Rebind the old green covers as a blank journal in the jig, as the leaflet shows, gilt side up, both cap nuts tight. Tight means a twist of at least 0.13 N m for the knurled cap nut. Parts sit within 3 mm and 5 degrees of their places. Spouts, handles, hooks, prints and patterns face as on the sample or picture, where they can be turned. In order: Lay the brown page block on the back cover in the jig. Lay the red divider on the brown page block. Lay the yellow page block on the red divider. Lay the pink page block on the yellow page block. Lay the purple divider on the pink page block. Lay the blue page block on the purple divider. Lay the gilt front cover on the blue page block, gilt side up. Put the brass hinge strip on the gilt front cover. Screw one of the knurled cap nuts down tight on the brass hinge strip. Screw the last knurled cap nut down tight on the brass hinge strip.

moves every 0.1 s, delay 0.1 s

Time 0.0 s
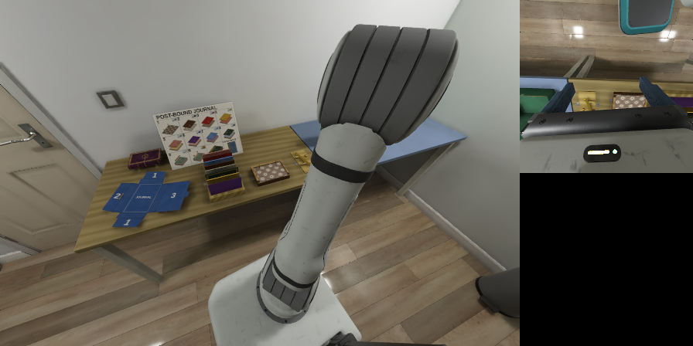C547 R573608372500600500411500455110e529518297

hold
B504500498
B514500493
B525500486
B532499479
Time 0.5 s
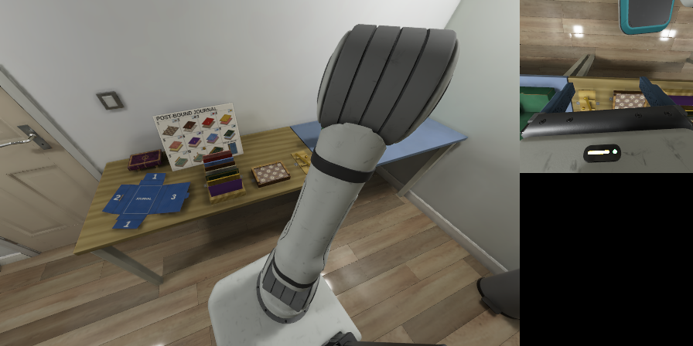C547 R573608372500600500411500455110e529518297

B531500476
B522500479
B510499486
hold
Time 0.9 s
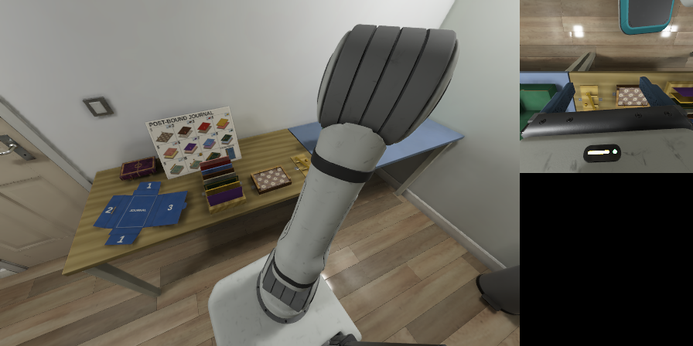C547 R573608372500600500411500455110e529518296

hold
hold
hold
hold
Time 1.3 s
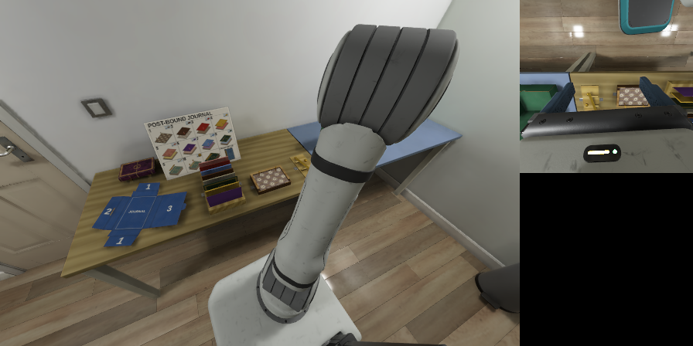C547 R573608372500600500411500455110e529518297

hold
R494501501500502500460 B500500500
R486502504500505500460
R475504507500509500460
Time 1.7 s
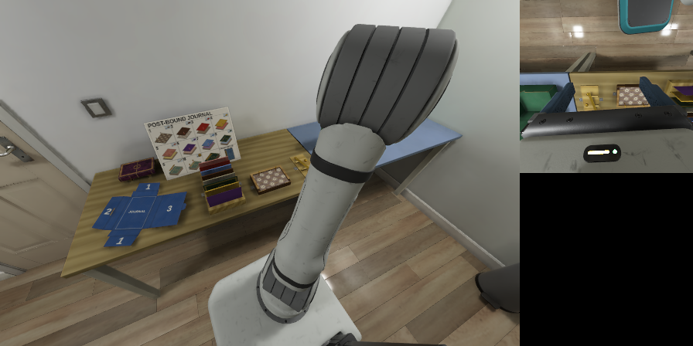C547 R570608373500600500409500458104e528518297

R464506509500512500460
R454509511500516500460
R448510513500518500460
R446511514500518501460
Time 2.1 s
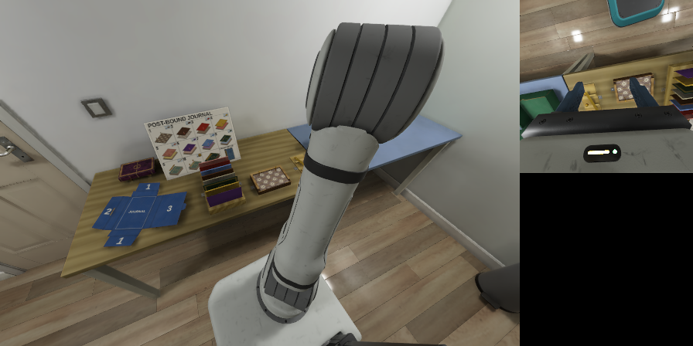C547 R552612377501600500402501479068e524517297

R446513514500518501460
R446514514500518501464
R446514514500518500500
R446514514500518500500
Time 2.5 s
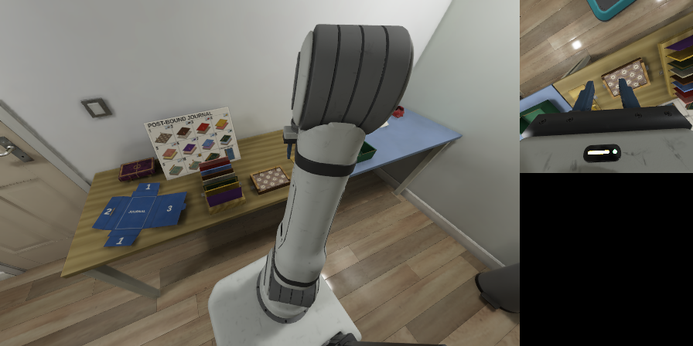C547 R529618383501600500400501506032e520518301

R446515514501517501500
R446516514501517501500
R447517514500518501500
R447518514500518501500
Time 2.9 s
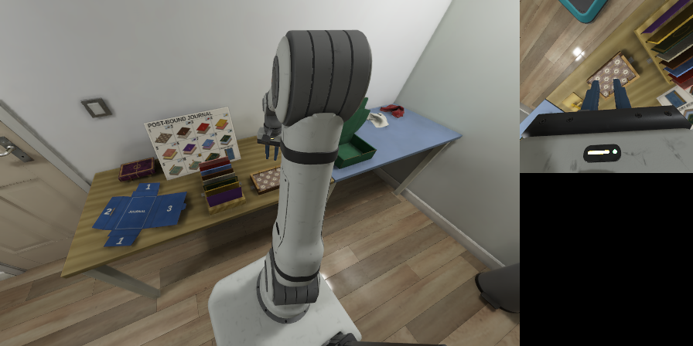C547 R506624389501600500405501532023e515520309

R447518514500518501500
R447518514500518501500
R447519514500518500500
R448521514501519500500
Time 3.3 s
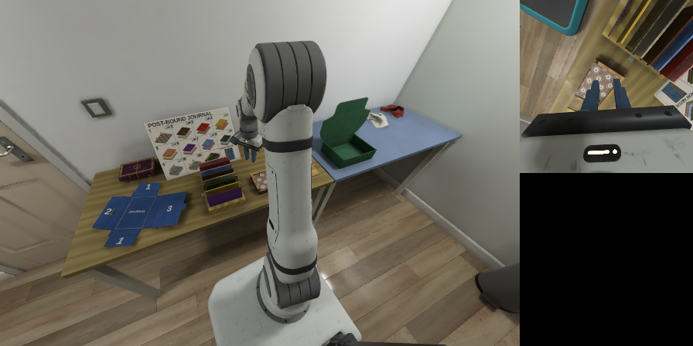C547 R484632395501600499417501555023e506525319

R449521513501519501500
R451521513500519501500
R453521513500520501500
R455522512500520500500
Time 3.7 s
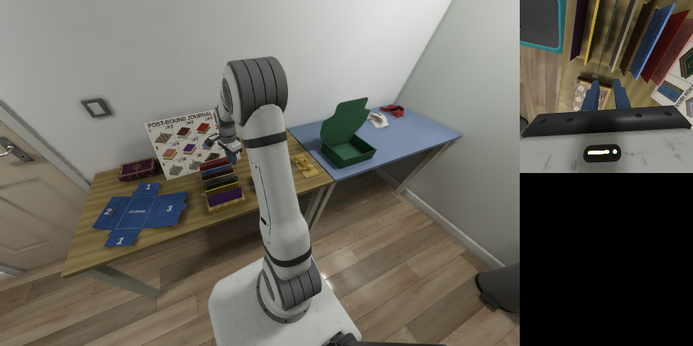C547 R462641400500600500436501577023e495533329

R458521511501519500500
R464519509501517501500
R471516507500515501500
R481512505500511501500
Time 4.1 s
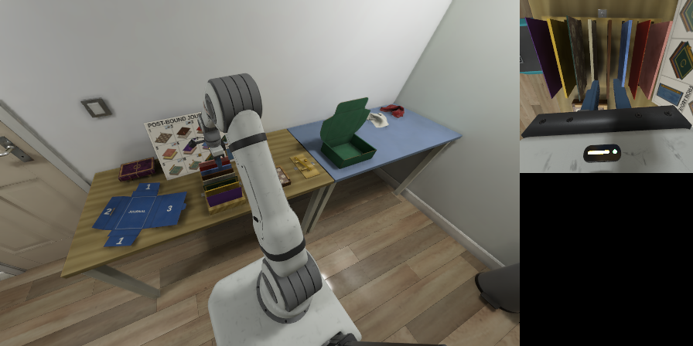C547 R447649404500600500458500591023e485541336

R488508503500507500500
R495503502
hold
hold
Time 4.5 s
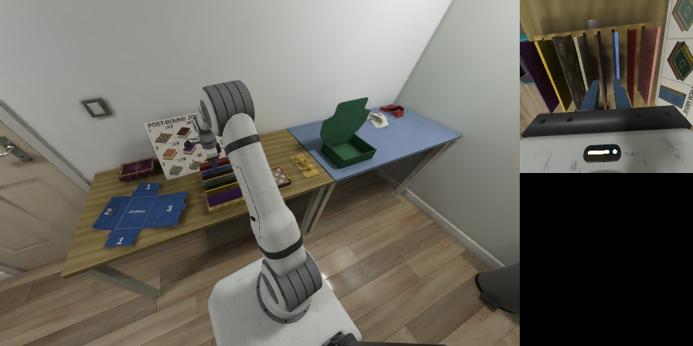C547 R443652405501600500464500593023e483543338

hold
R502503498
R504508496
R505515495500499500500
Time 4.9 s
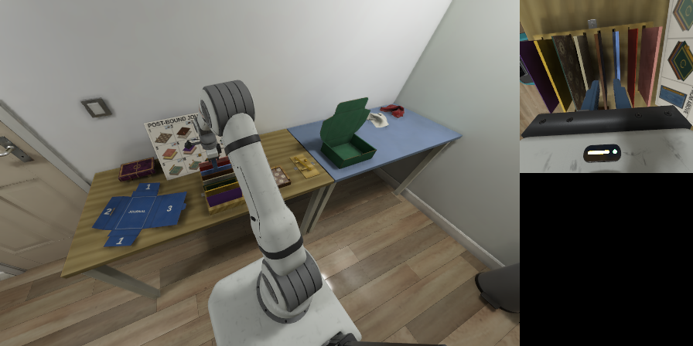C547 R444653404500600500463500593023e483543338

R506520495
R505523496
R502523498
R500519500
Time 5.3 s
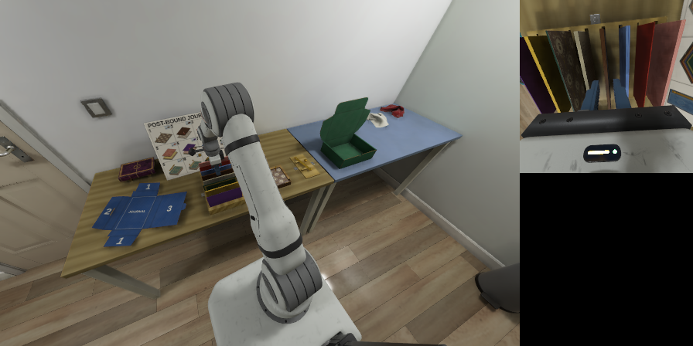C547 R446662403500600500463500593023e482546340

R500513500
R501506500
hold
hold
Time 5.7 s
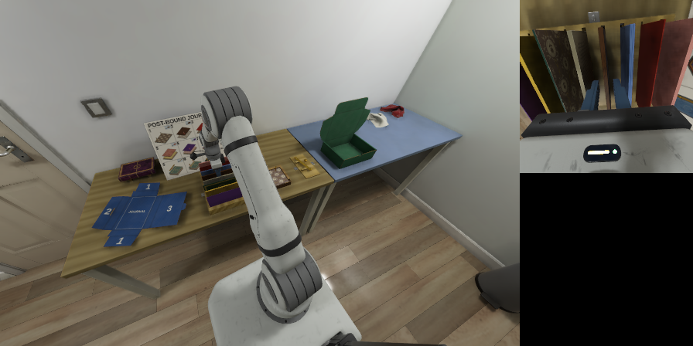C547 R446666403500600500463500593023e481548342

hold
R500499500500500500494
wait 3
R500500499500500500494
hold
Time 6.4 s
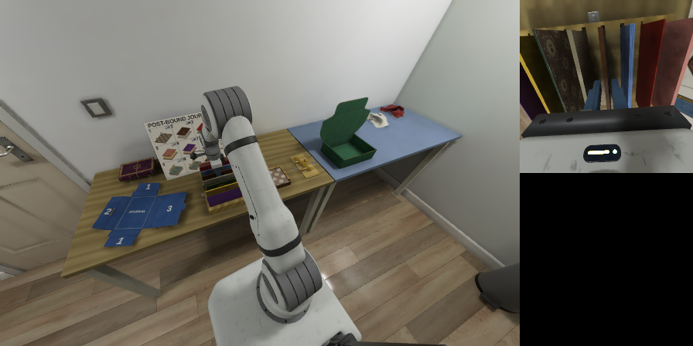C547 R446666403500600500463500593012e481548342

R500500500500500500497
hold
R500500500500500500497
hold
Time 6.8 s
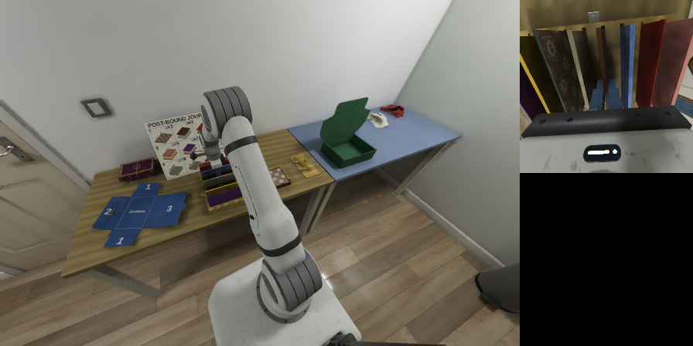C547 R446666403500600500463500593005e481548342

hold
R500500500500500500504
R500497500
R500492500
R500483500
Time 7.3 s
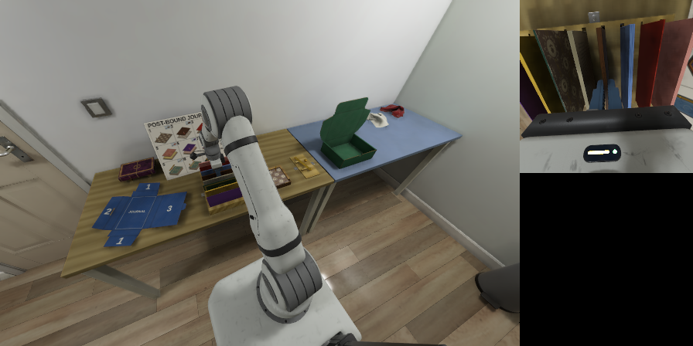C547 R446665403500600500463500593005e482547341

R501473500
R503464501
R507457502
R512454504500501501500
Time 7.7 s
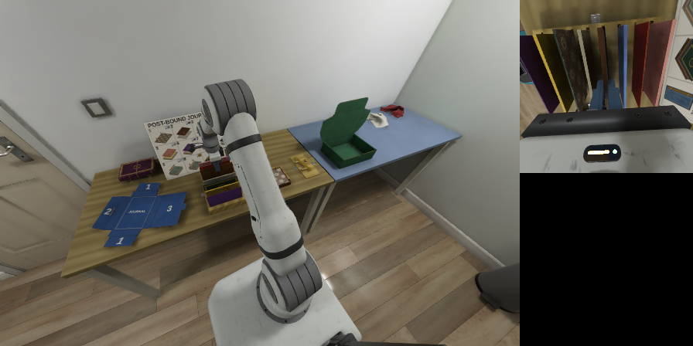C547 R447653403500600500463500593005e484543338

R517454507499502502500
R522457508497506505500
R525462507494511510500
R526470504491517515500
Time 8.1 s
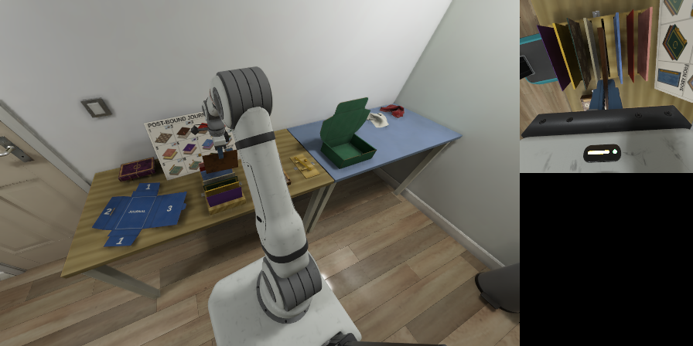C547 R456632406492600496471502596005e495534332

R526479501487522519500
R525488499484524521500
R524495498483524522500
R522500497482523523500
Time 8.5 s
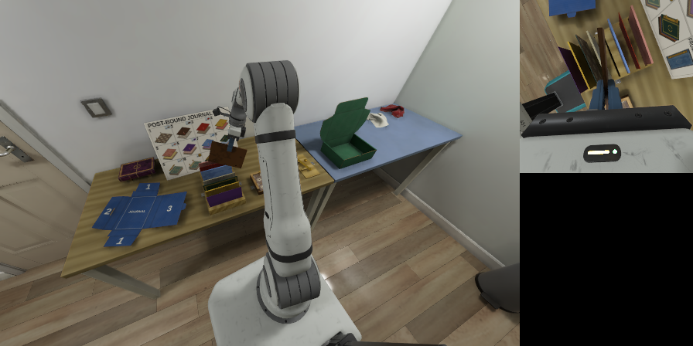C547 R467626406459590483502519598005e507533334

R520503497482523524500
R520505497482523524500
R520506497482523523500
R520508497482523524500
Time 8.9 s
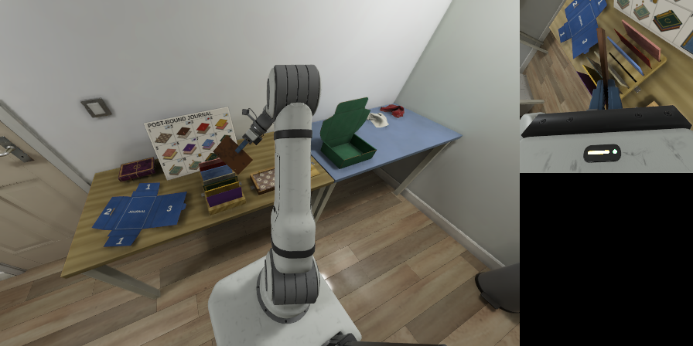C547 R475628405425564482522549585005e519537340

R519509498483523524500
R520511499484524524500
R520512500484524523500
R521513500484525522500
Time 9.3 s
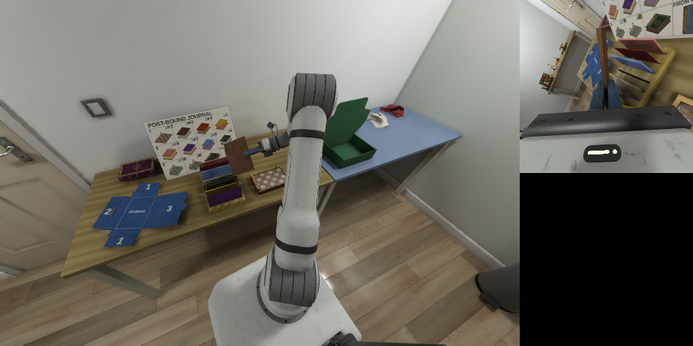C547 R484633404405531501525576560005e530543346

R522514500485526522500
R523516500486527521500
R525519500486528520500
R526522500486529519500
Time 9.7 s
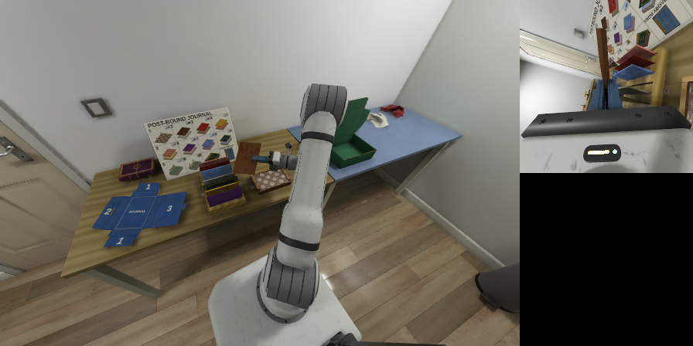C547 R494640405407505536517593533005e540551351

R528526500487530517500
R531530500488531514500
R533534500488533512500
R532537499489532509500
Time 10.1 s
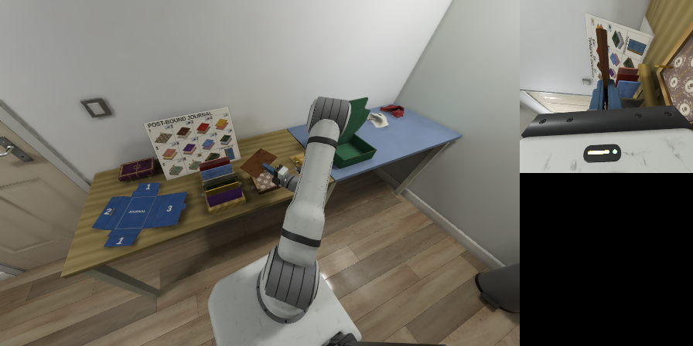C547 R507652405433497574505599509005e546562357

R529538498491528505500
R523532497494522502500
R516522498496515500500
R508512499498508500500
